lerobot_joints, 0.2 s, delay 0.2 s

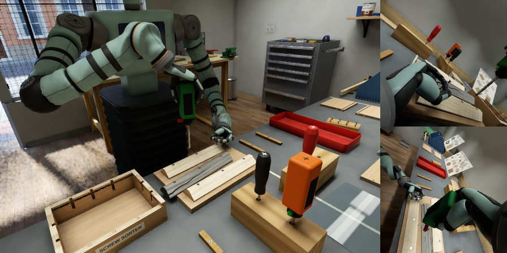R joints 53 40 -38 118 94 -93 45, 417 -43 1045, -8 6 -100, 56 83 1, 37, tips 10 15 104, 17 64 105, 3 67 105. L joints 2 26 -34 89 -12 23 110, 412 74 860, 21 -98 2, -98 -21 -2, 0, tips 15 -33 90, 16 -44 91, 6 -38 54. Torso joints 310. Base. Camera 933 -387 1251, -75 51 -43, 58 81 -5
{"right_j1.pos": 52.9, "right_j2.pos": 40.4, "right_j3.pos": -38.2, "right_j4.pos": 117.7, "right_j5.pos": 93.6, "right_j6.pos": -93.3, "right_j7.pos": 45.0, "right_grip.pos": 46, "right_thumb_x.pos": 9.6, "right_thumb_y.pos": 15.4, "right_thumb_z.pos": 103.8, "right_index_x.pos": 17.0, "right_index_y.pos": 63.7, "right_index_z.pos": 105.3, "right_middle_x.pos": 3.4, "right_middle_y.pos": 66.8, "right_middle_z.pos": 104.7, "left_j1.pos": 2.4, "left_j2.pos": 26.3, "left_j3.pos": -34.5, "left_j4.pos": 89.2, "left_j5.pos": -11.6, "left_j6.pos": 22.9, "left_j7.pos": 110.3, "left_grip.pos": 0, "left_thumb_x.pos": 15.1, "left_thumb_y.pos": -32.7, "left_thumb_z.pos": 89.9, "left_index_x.pos": 15.8, "left_index_y.pos": -44.3, "left_index_z.pos": 91.3, "left_middle_x.pos": 5.5, "left_middle_y.pos": -37.6, "left_middle_z.pos": 53.9, "t1.pos": 310.0, "forward.pos": 0.0, "left.pos": 0.0, "turn_left.pos": 0.0}

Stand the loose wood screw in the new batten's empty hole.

{"right_j1.pos": 53.0, "right_j2.pos": 40.5, "right_j3.pos": -38.2, "right_j4.pos": 117.7, "right_j5.pos": 93.7, "right_j6.pos": -93.4, "right_j7.pos": 45.1, "right_grip.pos": 27, "right_thumb_x.pos": 10.9, "right_thumb_y.pos": 39.5, "right_thumb_z.pos": 97.7, "right_index_x.pos": 16.6, "right_index_y.pos": 46.5, "right_index_z.pos": 101.7, "right_middle_x.pos": 3.1, "right_middle_y.pos": 58.4, "right_middle_z.pos": 102.9, "left_j1.pos": 2.5, "left_j2.pos": 26.3, "left_j3.pos": -34.5, "left_j4.pos": 88.6, "left_j5.pos": -11.7, "left_j6.pos": 23.5, "left_j7.pos": 110.0, "left_grip.pos": 0, "left_thumb_x.pos": 15.2, "left_thumb_y.pos": -35.5, "left_thumb_z.pos": 88.8, "left_index_x.pos": 16.3, "left_index_y.pos": -40.2, "left_index_z.pos": 88.4, "left_middle_x.pos": 5.5, "left_middle_y.pos": -37.2, "left_middle_z.pos": 54.5, "t1.pos": 310.1, "forward.pos": 0.0, "left.pos": 0.2, "turn_left.pos": 0.0}
